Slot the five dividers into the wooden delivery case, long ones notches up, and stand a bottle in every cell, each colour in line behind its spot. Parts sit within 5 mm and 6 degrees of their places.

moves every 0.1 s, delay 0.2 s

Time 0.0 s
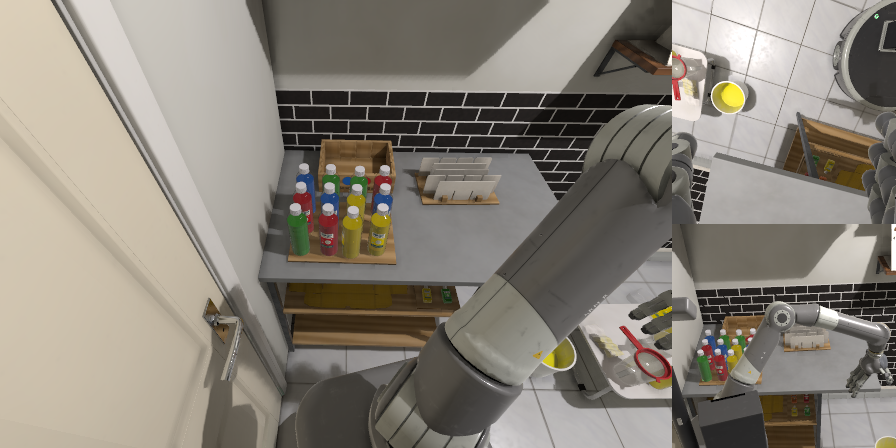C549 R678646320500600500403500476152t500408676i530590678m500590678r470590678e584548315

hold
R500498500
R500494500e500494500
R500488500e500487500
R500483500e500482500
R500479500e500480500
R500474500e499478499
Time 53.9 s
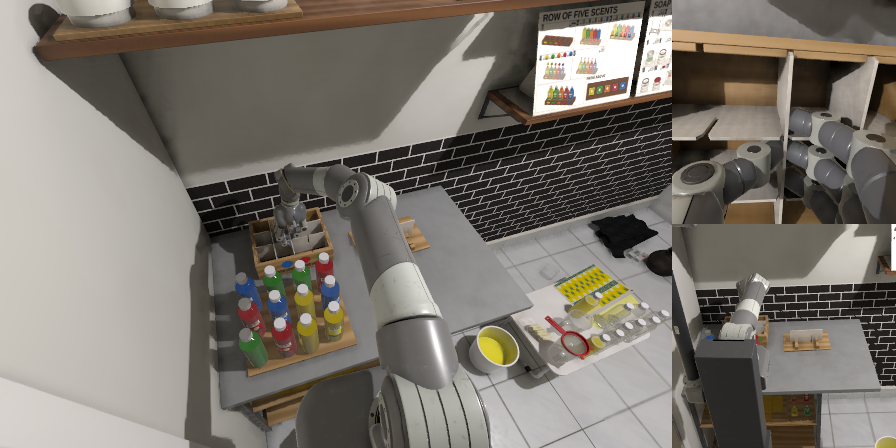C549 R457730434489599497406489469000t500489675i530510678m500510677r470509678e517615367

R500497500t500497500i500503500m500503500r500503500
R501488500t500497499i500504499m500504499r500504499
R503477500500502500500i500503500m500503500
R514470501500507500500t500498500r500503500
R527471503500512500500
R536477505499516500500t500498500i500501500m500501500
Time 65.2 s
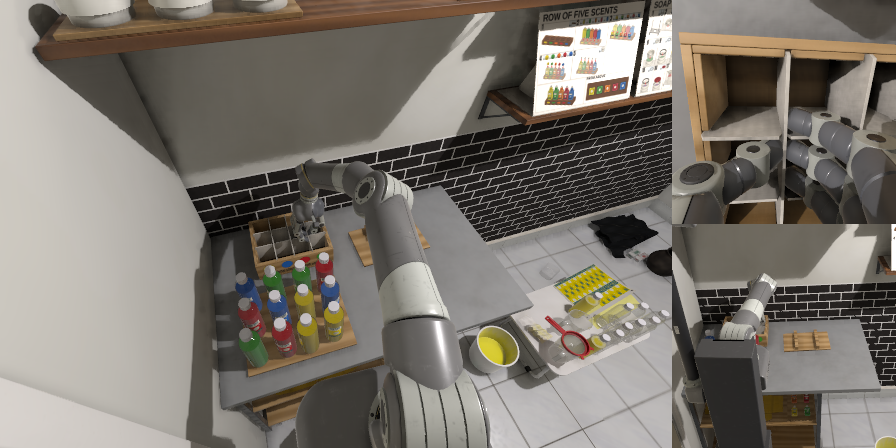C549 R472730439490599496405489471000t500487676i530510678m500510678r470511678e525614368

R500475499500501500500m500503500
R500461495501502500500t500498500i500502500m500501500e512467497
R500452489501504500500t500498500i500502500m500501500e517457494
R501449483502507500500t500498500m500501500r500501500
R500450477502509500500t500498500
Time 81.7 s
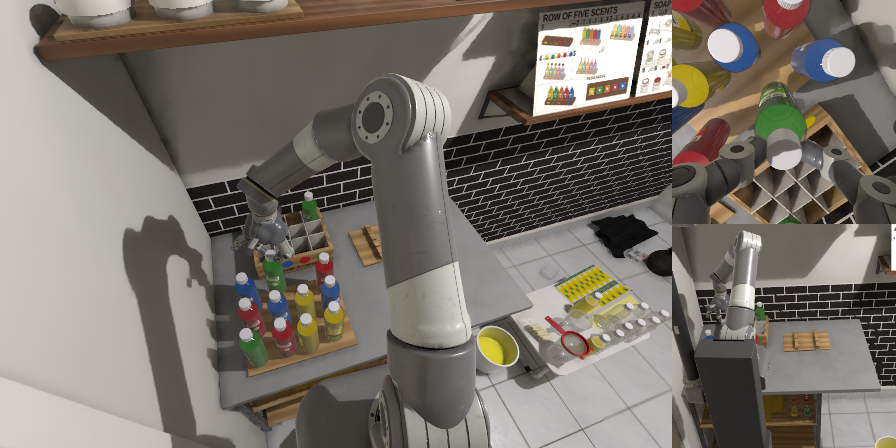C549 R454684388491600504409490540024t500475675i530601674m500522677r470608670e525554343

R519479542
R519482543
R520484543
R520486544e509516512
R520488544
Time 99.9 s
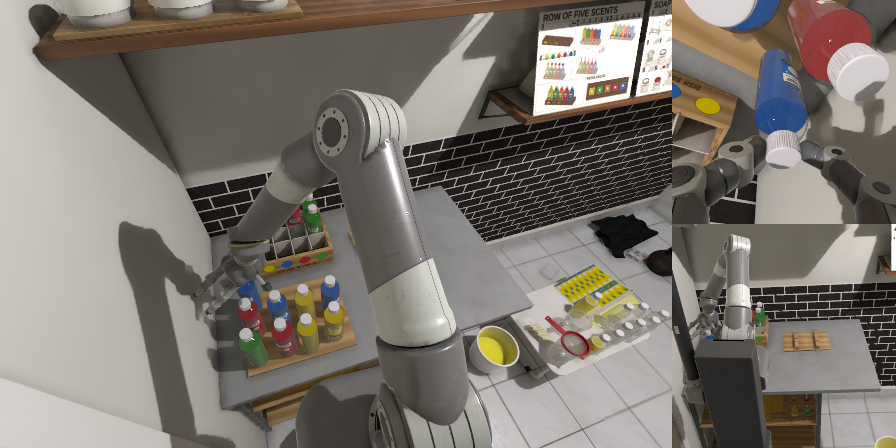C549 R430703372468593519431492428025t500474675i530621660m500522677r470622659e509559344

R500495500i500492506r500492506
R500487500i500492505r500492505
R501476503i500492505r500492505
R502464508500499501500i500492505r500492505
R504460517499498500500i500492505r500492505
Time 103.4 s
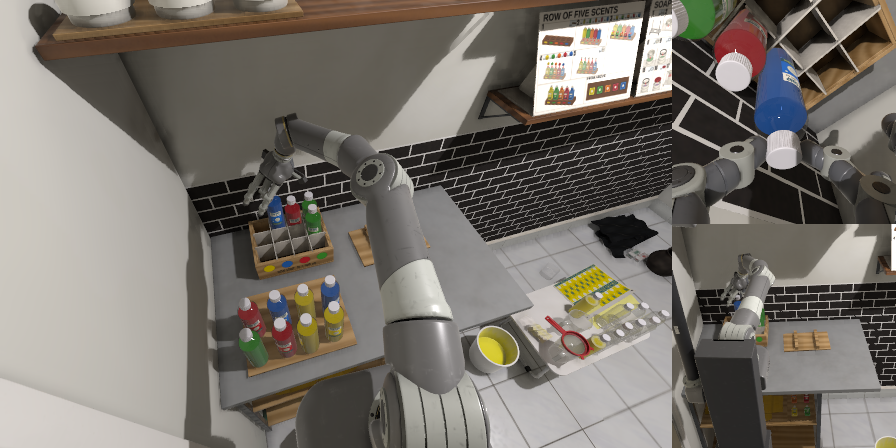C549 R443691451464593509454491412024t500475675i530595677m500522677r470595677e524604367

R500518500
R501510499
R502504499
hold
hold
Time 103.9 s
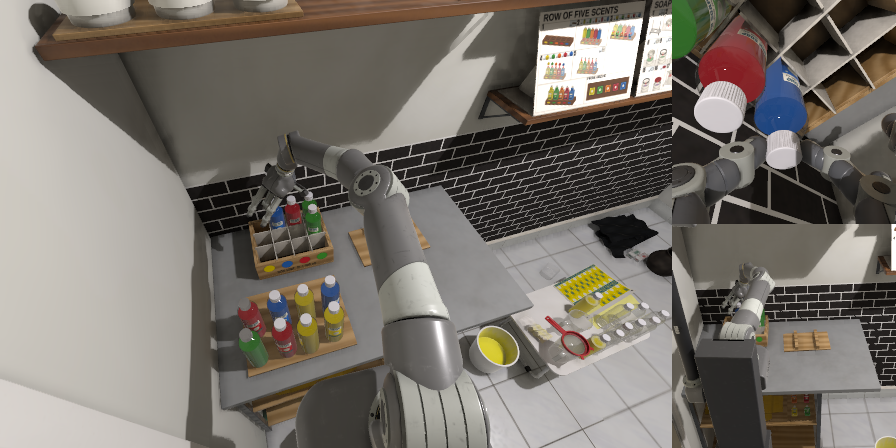C549 R443702451464593510454492411024t500475675i530595677m500522677r470595677e523611367

hold
R500500500t500518494m500473489
R500499500t500506498m500490497
R500498500t500499500m500501500
R500496500t500498500m500502500
R500487499t500497500m500503500
R500478496t500496500m500503500
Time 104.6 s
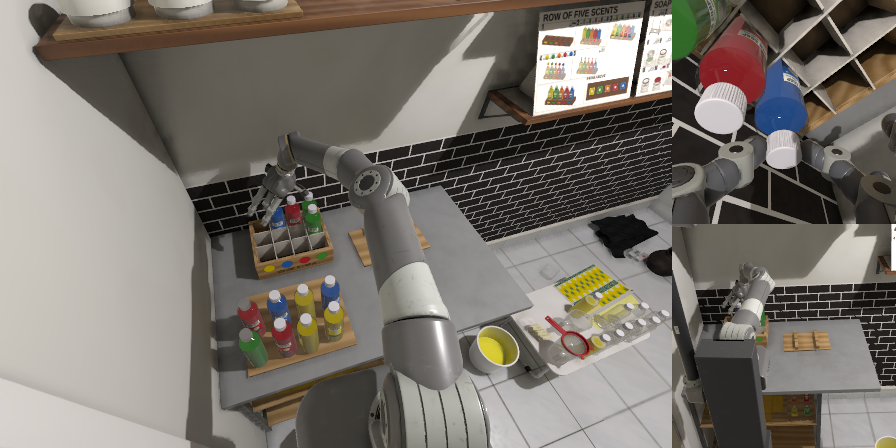C549 R443702451464593510454492411027t500473675i530595677m500523678r470595677e523611367

R499474482499500498500t500495500i500515492m500505500r500514492
R497474467498501497500i500522487r500517491
R496480457497501496500t500498500i500522486r500519489
R496487452496501495500i500514490r500516489e512467491
R496491450496501495500i500510492r500509493
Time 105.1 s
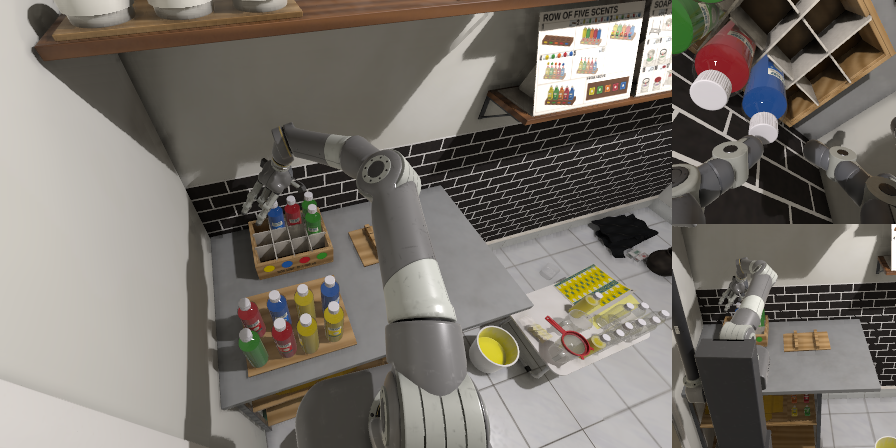C549 R442690441467594509453492412038t500468675i530610668m500529678r470609670e530594365

R495493449496501495500i500507494r500507494
R495495449496501495500r500506495
R495496449496500496500
R496497450496500496500i500502499
R496497450496501495500r500502498e495480490
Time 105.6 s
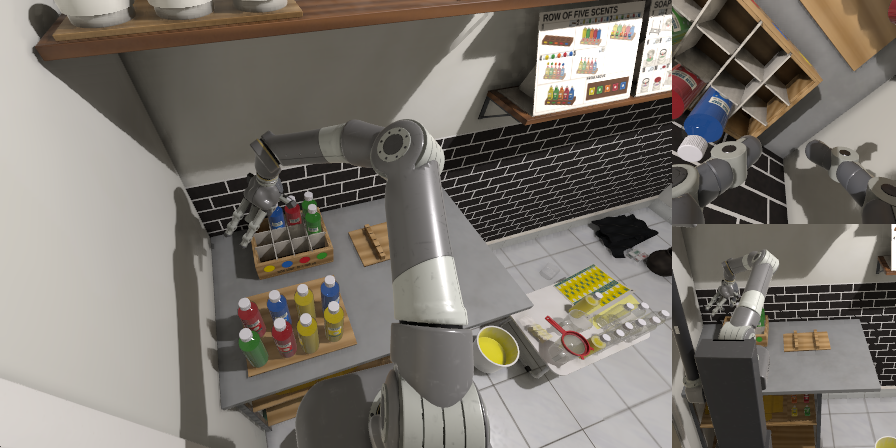C549 R440686416475597505450492414039t500468675i530623658m500530678r470621660e532580361

R495497449496501495500r500501499e493482490
R495497449496501495500e492482489
R495497449496501495500e490483489
R495498449496501495500i500502498e489485490
R495500450496500495500
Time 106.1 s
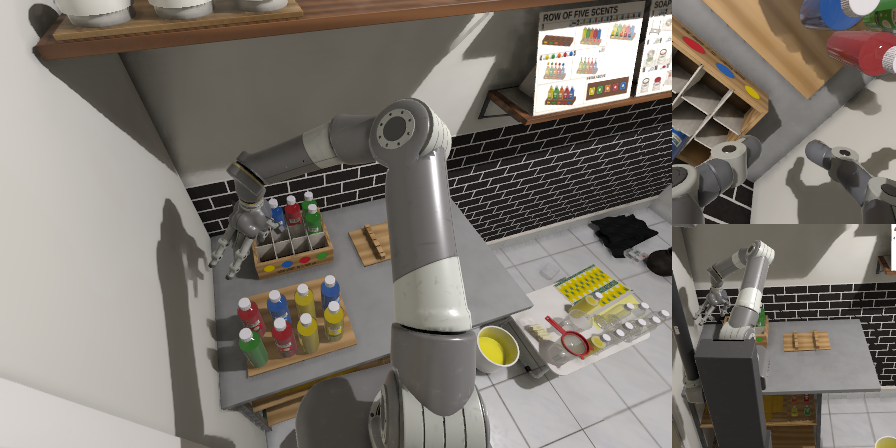C549 R439685388484599500448491415039t500468675i530623658m500530678r470624657e530568354

R495503450496500495500
R495508452496501496500
R496513457497501496500i500503497
R498517473
R499519487498500499500
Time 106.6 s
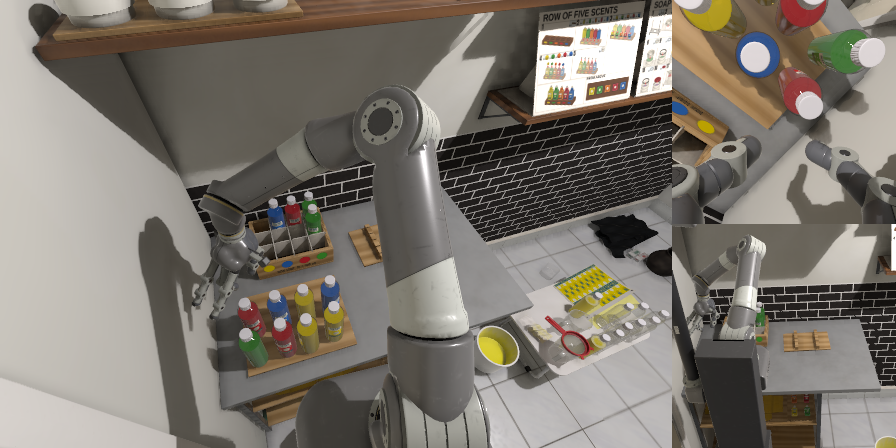C549 R437687358493600494446491417039t500468675i530623659m500530678r470625657e520561348

R500513496
hold
hold
hold
R500509500
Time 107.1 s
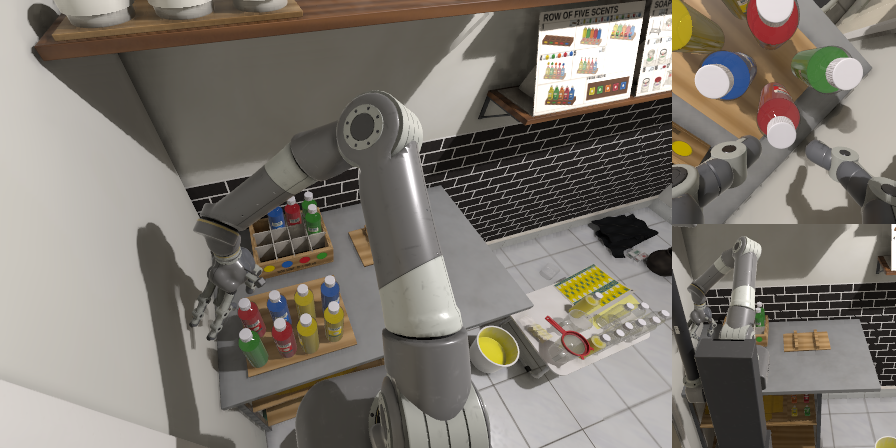C549 R436693352495600492445490417039t500468675i530622659m500530678r470625657e517564349

R500519500t500503500i500502498m500496500
R500521500t500504500e495513508
R500518500m500495500e496512507
R501511500t500504500i500503497m500495500e497506503
Rt500504500m500496500e499501500
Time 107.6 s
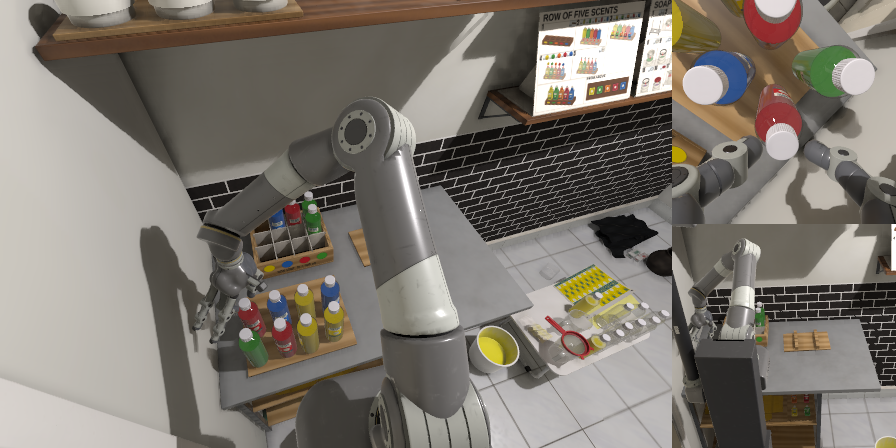C549 R436701352495600491445490417034t500470675i530622660m500527678r470625657e515569352

Rm500495500
Rt500499500m500499500
Rt500508497i500502498m500486495r500497503
Rt500517494i500498501m500473488r500493506
Rt500524490i500494504m500464482
Ri500493505m500466484r500492506
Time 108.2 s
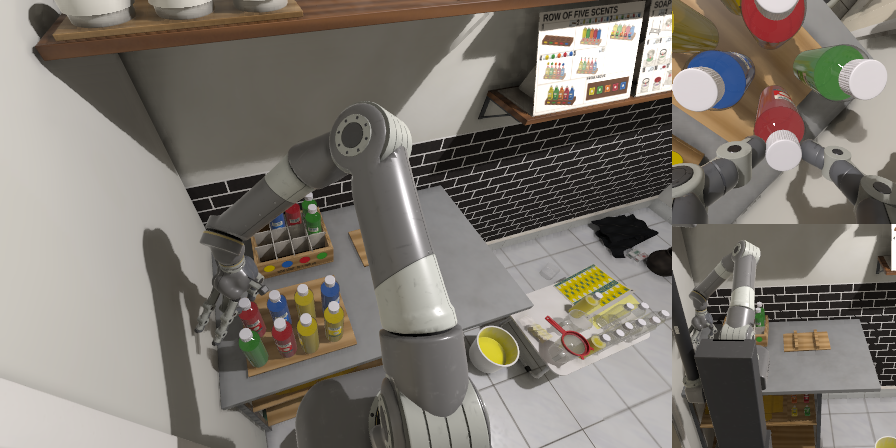C549 R436702352495600492445490417026t500473675i530620661m500522678r470624658e515569352

Rt500524491i500495504m500466484r500492506
R500498500i500498501r500492506
R500490500r500492505
R499480502i500500499r500492505
R498471510m500465483r500492505
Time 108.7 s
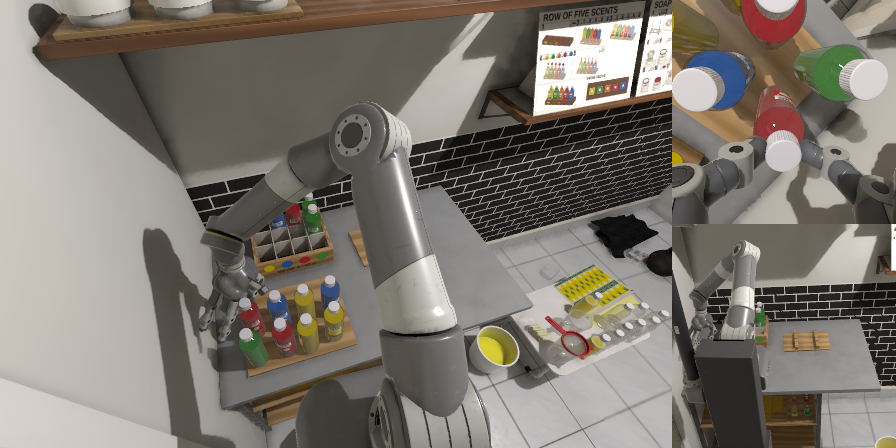C549 R436702352495600492445490417024t500474675i530607671m500522677r470612667e515568352

R496464521r500492505
R494466534500501500500
R493471543e504504504
R494477549500501500500
R497482552500502500500
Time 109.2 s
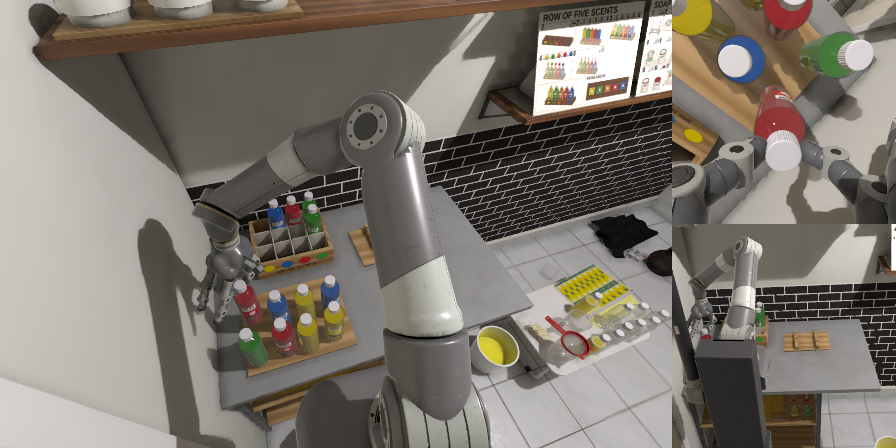C549 R434687361494600492445490417024t500474675i530603674m500522677r470601674e519564350

R501485552
R504486552501501500500
R508488551501501500500
R512488551501501500500
R517488550501502500500e500516509
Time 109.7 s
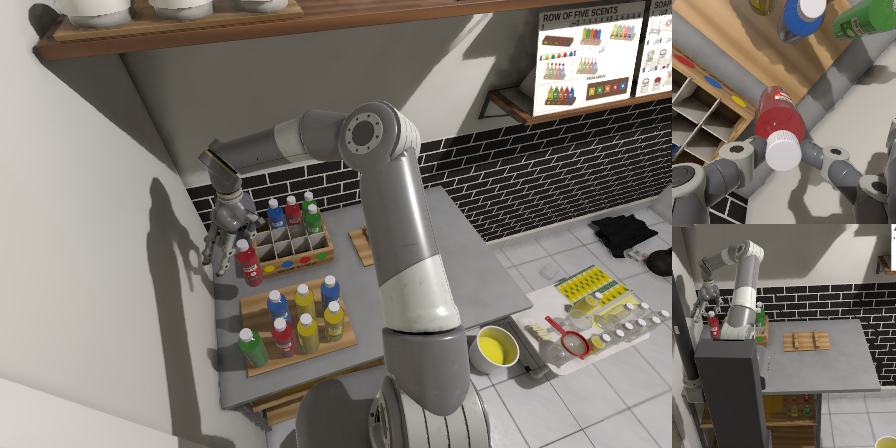C549 R433678389494599492443490418024t500474675i530602674m500522677r470600675e518570354

R521488549
R526489547
R528490545500501500500
R531492543500502500500
R535495541
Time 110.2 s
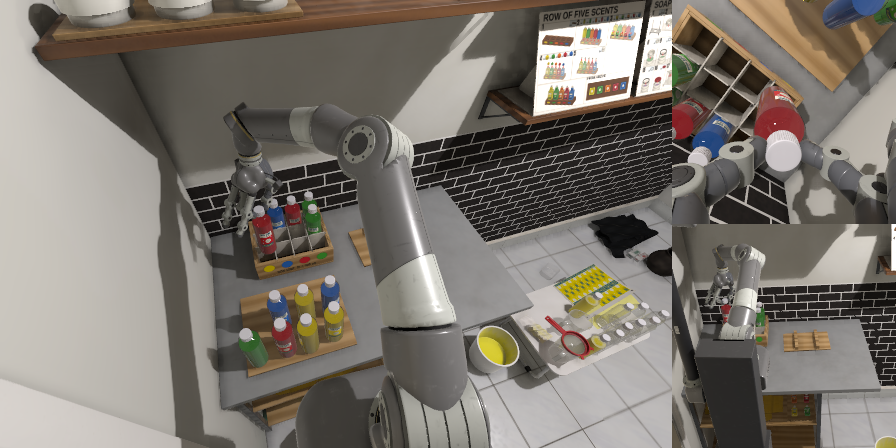C549 R444671419494599492442490419024t500474675i530602674m500522677r470600675e518580359

R535501537501501499500
R533507532
R522514520501501500500
R510518508
R502512501
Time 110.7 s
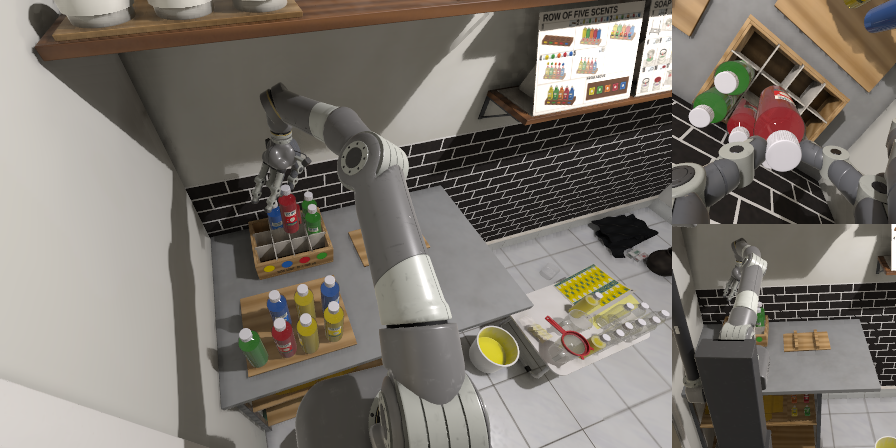C549 R460672439494599492440490421024t500474675i530602674m500522677r470600675e517589362

hold
hold
hold
hold
hold
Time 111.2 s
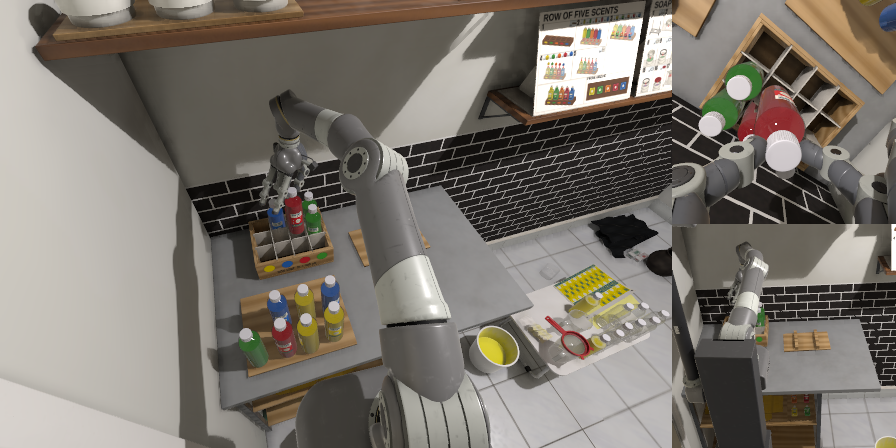C549 R463677441494600492439490421024t500474675i530602674m500522677r470600675e519592363

R501498499
hold
hold
hold
R499505499
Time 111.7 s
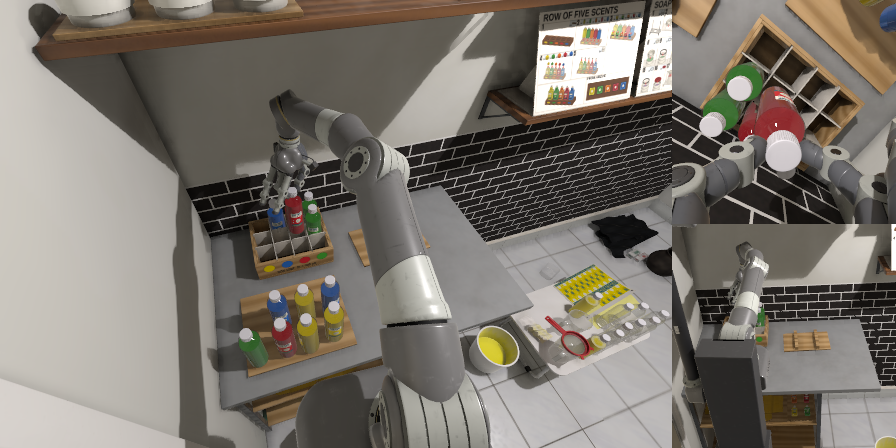C549 R463677441494600493439490421024t500474675i530602674m500522677r470600675e519592363

R500512499
R500517499500500499500
R500519500
R500527500e504516503
R501533500
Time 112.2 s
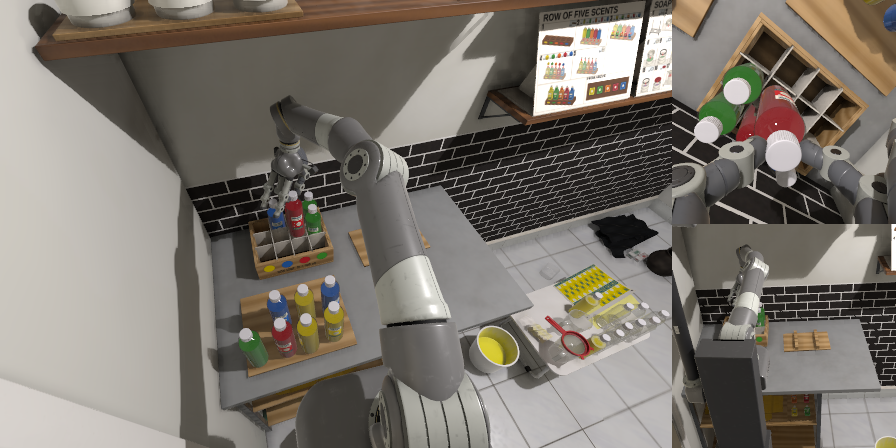C549 R463682441494600492439491421024t500474675i530602674m500522677r470600675e519594364

R501532500
R500526499
R499518499
R500511499
R501504500
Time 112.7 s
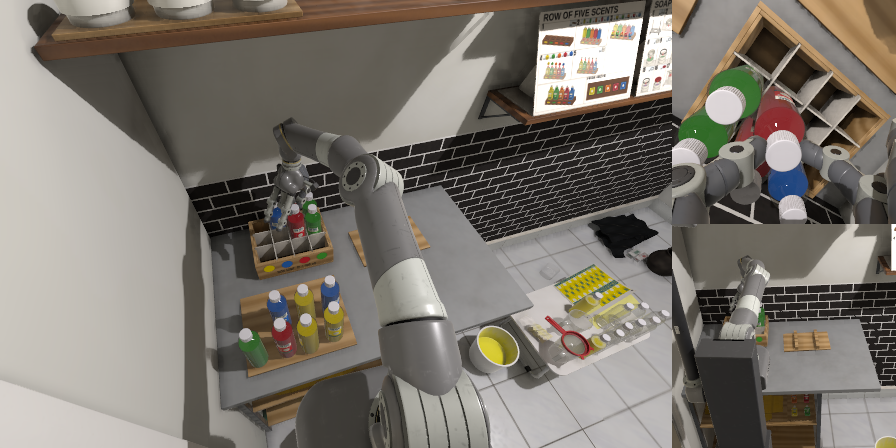C549 R463700440495600492439491421024t500474675i530602674m500522677r470600675e518605366

hold
hold
R500499500
R500500500t500518493i500505497m500473489
Rt500506498i500502499m500491497
R500499500t500499500i500501500m500501500
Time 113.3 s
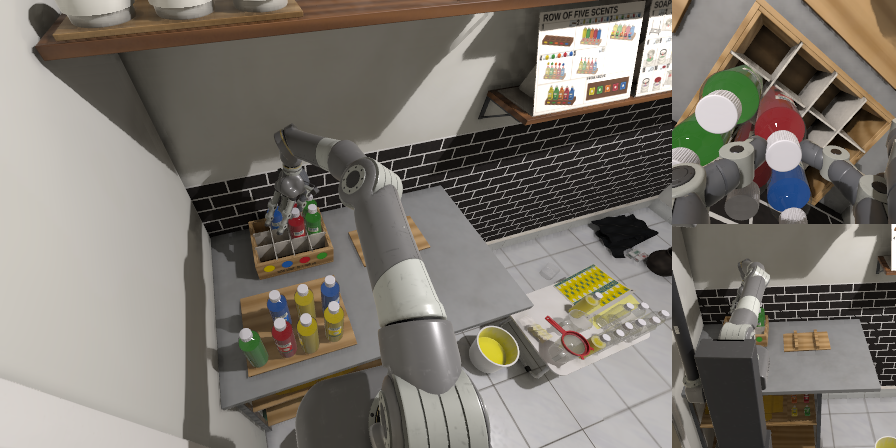C549 R463702441495600493439491421024t500474675i530602674m500522677r470600675e518605366

R500498500t500498500i500499501m500502500
R500496500t500497500m500502500
R500487499t500496500m500503500
R500477496t500494500i500509494m500506500r500512493
R499474484501499501500t500496500i500516489m500505500r500514491
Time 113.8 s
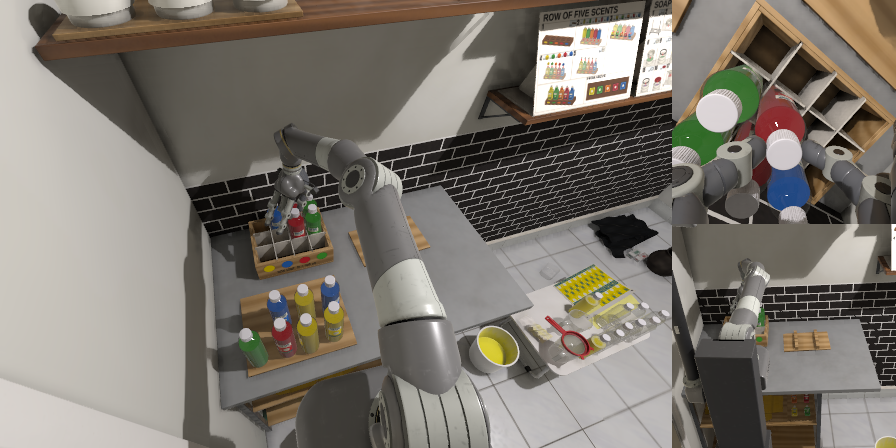C549 R463702441495600493439491421030t500472675i530603673m500525678r470600675e518605366

R498477470501498501500i500514491r500513491
R498481460501498501500i500514489r500506495
R496485454500498502500i500510492r500515488e529463488
R495489449500497502500i500509492e527467487
R496492447500497502500
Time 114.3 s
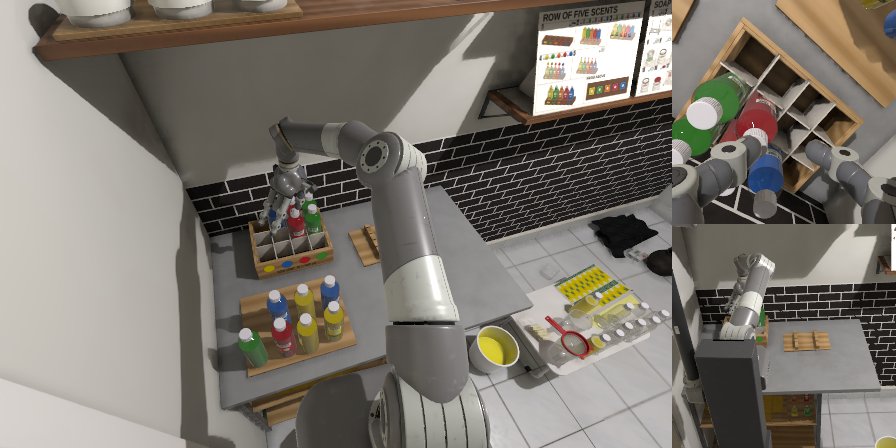C549 R462690429494600495441492420040t500467675i530615665m500530678r470610669e528587363

R495494446500498502500r500505496
R495495446500498502500r500501498
R495496447500497502500
R496497447500497502500r500501499e511479486
R496498446500497502500e509481486
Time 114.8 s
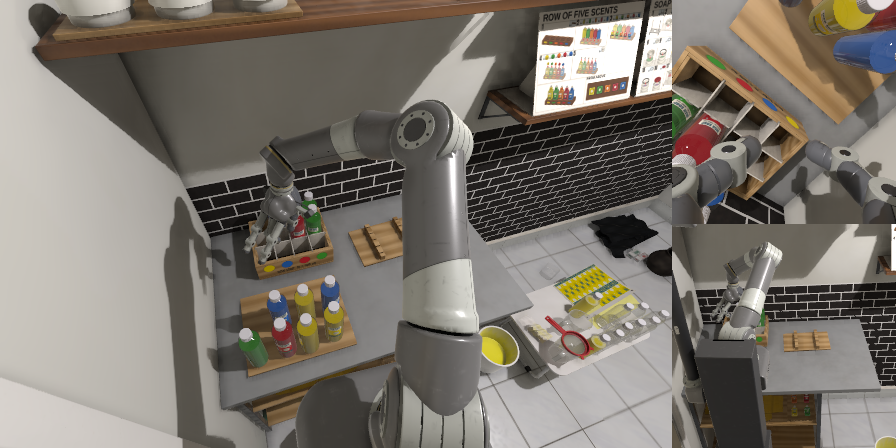C549 R460685400490599497445492417040t500467675i530624657m500530678r470624658e539569354

R495500446500497502500e505482486
R495504447500497502500
R495509450500497502500
R497515461500498502500
R499520478
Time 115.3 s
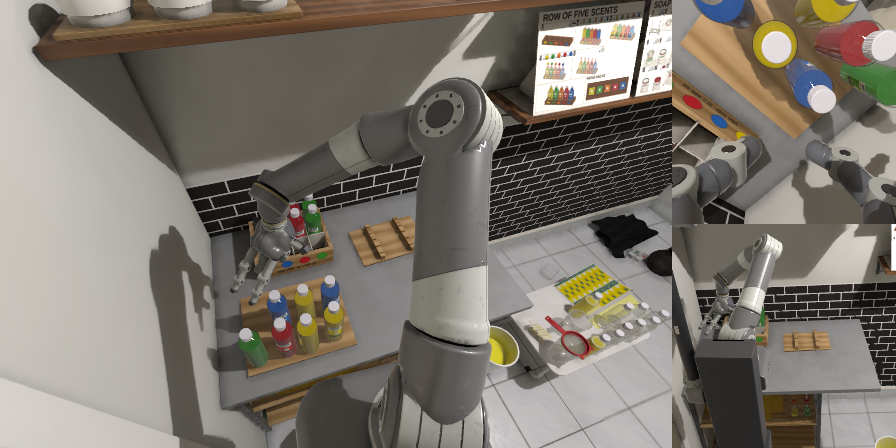C549 R458686367486599498451491413040t500467675i530624657m500530678r470625657e541556345

R499517491
R500509498
hold
hold
R500499500
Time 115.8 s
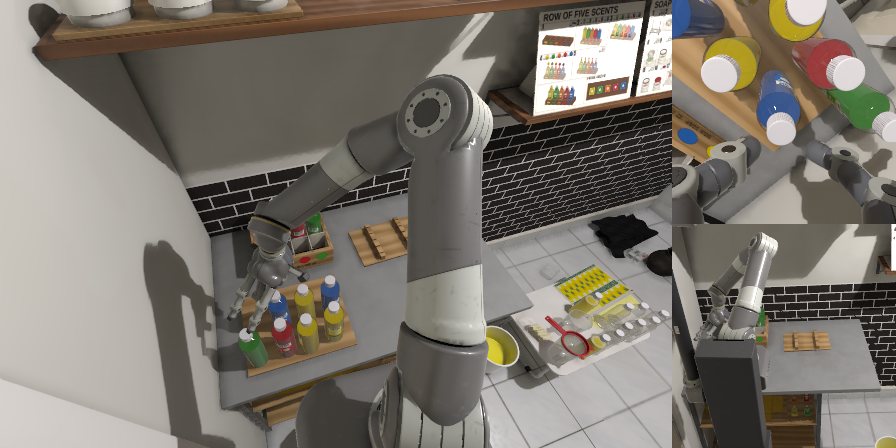C549 R457693358485599498452491413040t500467675i530624657m500530678r470625657e538557346

hold
hold
R499500501
hold
hold
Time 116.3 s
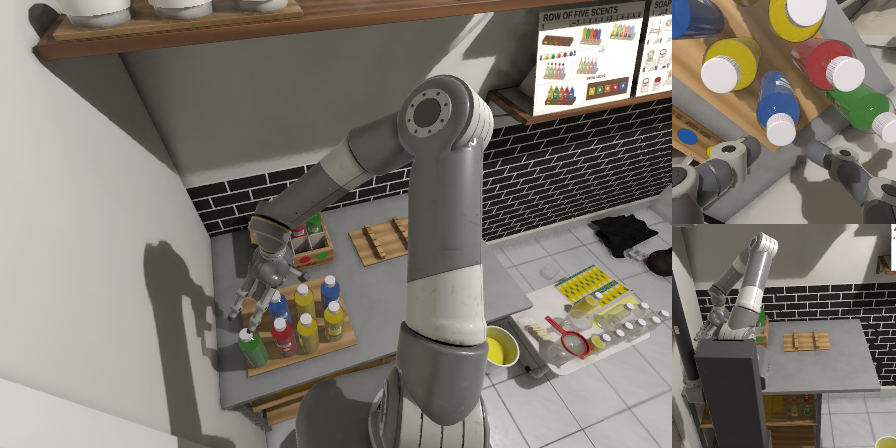C549 R457693358485599498452491413040t500467675i530624657m500530678r470625657e538557346

hold
hold
R501509500
R500518500t500503500m500496500
R500521500t500504500m500495500
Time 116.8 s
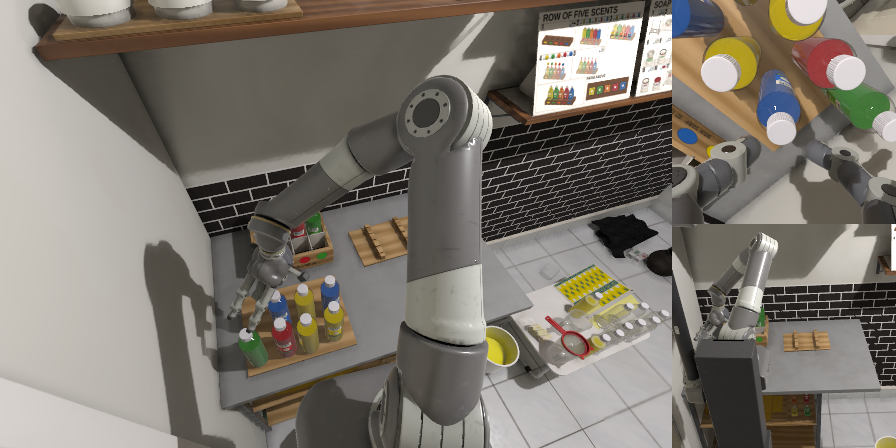C549 R457695359485599498452491413040t500467675i530624657m500530678r470625657e537558347

R500519500
R500511500t500504500m500495500
Rt500504500m500495500
hold
Rt500504501m500501500
